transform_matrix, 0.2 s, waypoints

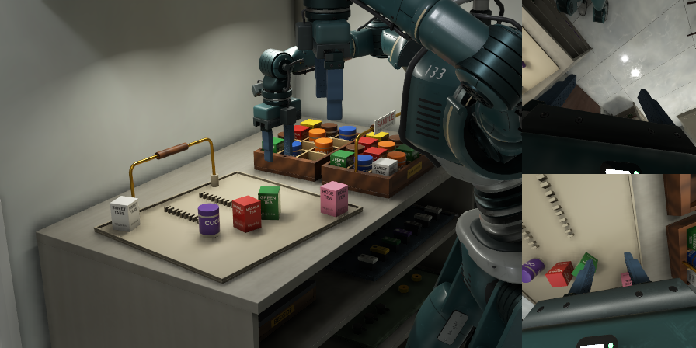R 356 -407 128, 0 0 -100, -76 -65 0, 53. L 334 269 437, 0 0 -100, 0 100 0, 110. Base. Camera 505 1489 776, -5 -94 -35, -100 7 -3
right matrix: 0.650 -0.760 -0.001 0.356 -0.760 -0.650 -0.005 -0.407 0.003 0.004 -1.000 0.128; gripper: 0.053
left matrix: -1.000 0.000 0.000 0.334 0.000 1.000 0.000 0.269 0.000 0.000 -1.000 0.437; gripper: 0.110
base: 0.000 0.000 0.000

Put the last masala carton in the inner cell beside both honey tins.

right matrix: 0.625 -0.781 -0.007 0.386 -0.781 -0.625 0.002 -0.358 -0.006 0.005 -1.000 0.127
